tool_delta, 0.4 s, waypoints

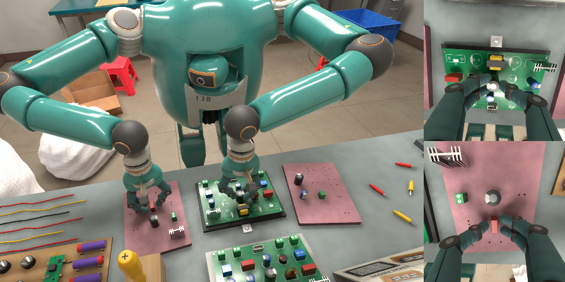R -182 559 378, -2 100 1, -96 -2 -29, 19, tips 0 -18 145, 12 18 146, -12 17 147. L 51 541 391, 2 100 1, -98 2 -19, 11, tips 0 15 145, 12 -13 146, -12 -14 147. Base. Camera 594, -3 67 74, 100 4 0

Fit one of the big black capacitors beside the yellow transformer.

R500500500500500500499t500500500i500500500m500500500 L500501501500500500489t500485494i500513494m500514495
